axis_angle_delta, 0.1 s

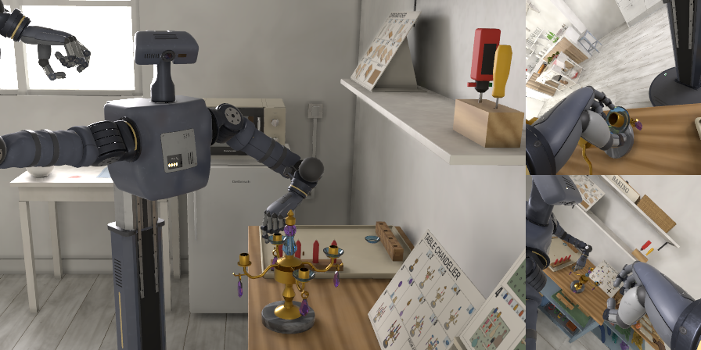R 219 -381 689, 17 30 -94, 47 81 34, 13, tips 18 27 107, 18 67 108, 6 43 74, -10 40 66, -22 39 60. L 379 144 202, 2 -1 -100, 30 95 -1, 35, tips 15 -11 124, 15 -80 126, 7 -44 71, -10 -40 63, -22 -39 57. Base. Camera 1444 -1076 829, -65 71 -26, 73 68 1

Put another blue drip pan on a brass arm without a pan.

right gripper: 1.3; thumb: 0.0 0.0 0.0; index: 0.0 0.0 0.0; middle: 0.0 0.0 0.0; ring: 0.0 0.0 0.0; little: 0.0 0.0 0.0
left position: 0.1 0.0 -0.1; rotation: -0.04 -0.95 0.30 0.1; gripper: 3.9; thumb: 0.0 0.3 0.0; index: 0.0 -0.3 0.0; middle: 0.0 0.0 -0.1; ring: 0.0 0.0 -0.1; little: 0.0 -0.1 -0.1
base: 0.0 0.0 0.0
